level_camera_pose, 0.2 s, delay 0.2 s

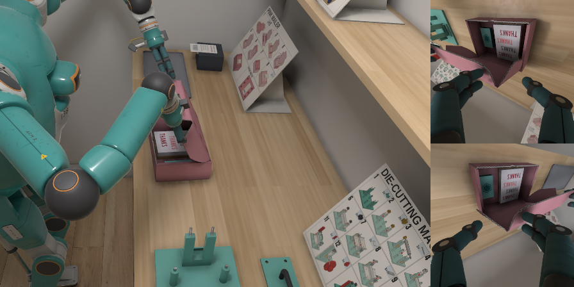R -8 682 932, 23 80 56, -29 -49 82, 68, tips 0 -43 146, 12 41 147, -12 42 146. L -61 682 1184, 46 79 -41, -8 50 86, 68, tips 0 43 146, 12 -40 147, -12 -42 147. Base. Camera 1723, 8 62 78, 99 -13 0
R498670483523580556471451582068t500500500i500500500m500500500 L485671546546579459492550586068t500500500i500500500m500500500 B500500500

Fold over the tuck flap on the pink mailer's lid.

R497676482518579558471448580108t500480500i500522499m500520500 L483677547542578455492553585112t500520500i500470499m500480500
